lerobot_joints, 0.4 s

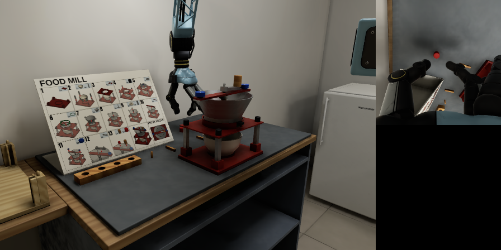R joints 0 66 -33 85 43 44 132, 761 -267 109, -3 -1 -100, -100 2 3, 36, tips 0 -31 176, 30 125 157, 0 29 178, -30 122 159. Torso joints 686. Base. Camera 174 722 393, 47 -83 -29, -87 -50 0
{"j1.pos": -0.3, "j2.pos": 65.6, "j3.pos": -32.5, "j4.pos": 84.7, "j5.pos": 43.1, "j6.pos": 43.9, "j7.pos": 131.8, "grip.pos": 24, "thumb_x.pos": 0.0, "thumb_y.pos": -30.8, "thumb_z.pos": 176.1, "index_x.pos": 30.3, "index_y.pos": 124.7, "index_z.pos": 156.9, "middle_x.pos": 0.0, "middle_y.pos": 28.7, "middle_z.pos": 178.4, "ring_x.pos": -30.3, "ring_y.pos": 122.2, "ring_z.pos": 159.3, "t1.pos": 686.3, "forward.pos": 0.0, "left.pos": 0.0, "turn_left.pos": 0.0}

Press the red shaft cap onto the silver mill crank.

{"j1.pos": 1.0, "j2.pos": 69.1, "j3.pos": -30.5, "j4.pos": 82.8, "j5.pos": 44.8, "j6.pos": 41.3, "j7.pos": 131.1, "grip.pos": 24, "thumb_x.pos": 0.0, "thumb_y.pos": -30.7, "thumb_z.pos": 176.2, "index_x.pos": 30.3, "index_y.pos": 124.6, "index_z.pos": 157.0, "middle_x.pos": 0.0, "middle_y.pos": 28.6, "middle_z.pos": 177.6, "ring_x.pos": -30.3, "ring_y.pos": 126.1, "ring_z.pos": 155.4, "t1.pos": 686.4, "forward.pos": 0.0, "left.pos": 0.0, "turn_left.pos": 0.0}
